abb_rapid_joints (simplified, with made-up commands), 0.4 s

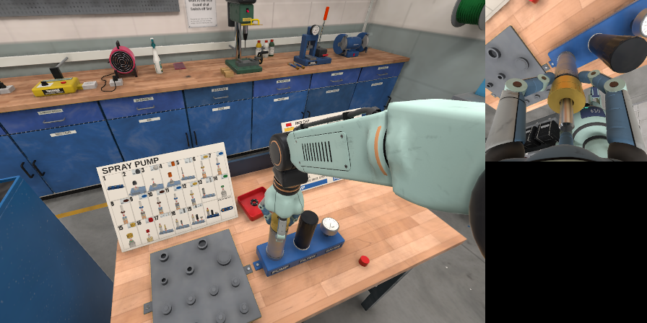R joints -17 9 106 -4 54 145, 410 125 173, 1 0 -100, -59 -81 0, 41, tips 0 -28 147, 26 15 147, -25 14 146. Torso joints 200. Base. Camera 63 213 669, 78 2 -62, 3 -100 0
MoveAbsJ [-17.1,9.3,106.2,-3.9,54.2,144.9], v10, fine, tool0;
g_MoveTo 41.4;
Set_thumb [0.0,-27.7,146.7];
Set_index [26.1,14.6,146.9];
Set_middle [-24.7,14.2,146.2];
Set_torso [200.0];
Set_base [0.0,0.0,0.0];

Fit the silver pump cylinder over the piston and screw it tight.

MoveAbsJ [-16.9,9.1,106.2,-3.8,54.2,167.0], v10, fine, tool0;
g_MoveTo 43.4;
Set_thumb [0.0,-30.1,146.8];
Set_index [28.2,16.1,146.9];
Set_middle [-26.5,15.2,146.3];
Set_base [0.0,-0.2,0.0];
